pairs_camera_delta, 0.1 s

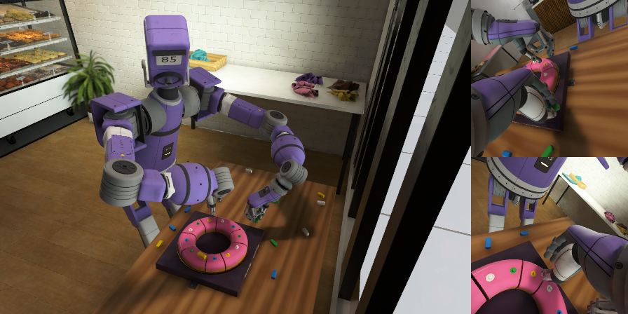R -84 183 1154, -5 85 52, -15 -52 84, 23, tips 15 28 124, 24 66 125, 6 66 125, -10 40 66. L 75 213 1161, -6 85 52, 98 -5 19, 7, tips 14 -36 124, 25 -56 125, 7 -59 125, -11 -43 56. Base. Camera 855, 3 -86 -51

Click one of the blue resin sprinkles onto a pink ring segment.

R: position x=-23 y=-14 z=+48 rotation rx=+0.6 ry=-15.0 rz=-9.3 grip=-1 thumb thumb_x=+0 thumb_y=+0 thumb_z=+0 index index_x=+0 index_y=+0 index_z=+0 middle middle_x=+0 middle_y=+0 middle_z=+0 ring ring_x=+0 ring_y=+0 ring_z=+0 | L: position x=-25 y=+7 z=-36 rotation rx=+0.1 ry=-10.8 rz=-5.9 grip=-7 thumb thumb_x=+3 thumb_y=-28 thumb_z=-12 index index_x=-4 index_y=+14 index_z=-6 middle middle_x=-1 middle_y=+13 middle_z=-6 ring ring_x=+0 ring_y=+1 ring_z=+0
